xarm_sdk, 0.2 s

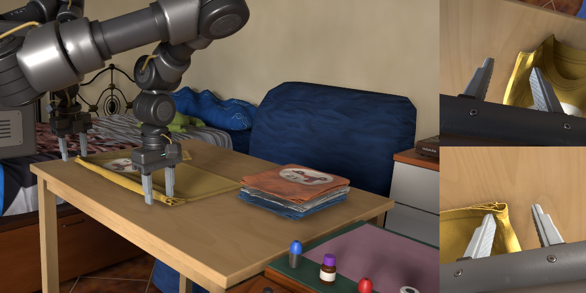R 380 -264 810, 9 0 -100, -99 -4 -9, 50. L 361 157 810, 10 0 -100, 99 4 10, 50. Base. Camera -205 -1117 1193, 65 72 -24, 75 -66 5
right.set_servo_cartesian([380.4, -264.4, 809.6, -174.6, -0.2, -87.6])
right.set_gripper_position(386)
left.set_servo_cartesian([361.3, 157.4, 809.7, 174.5, 0.0, 92.4])
left.set_gripper_position(386)
base.move(0.0, 0.0, 0.0)

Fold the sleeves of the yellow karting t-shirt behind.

right.set_servo_cartesian([373.9, -264.4, 817.7, -175.4, -0.1, -87.6])
left.set_servo_cartesian([355.0, 157.0, 817.8, 175.6, 0.2, 92.4])
base.move(-0.1, 0.0, 0.0)
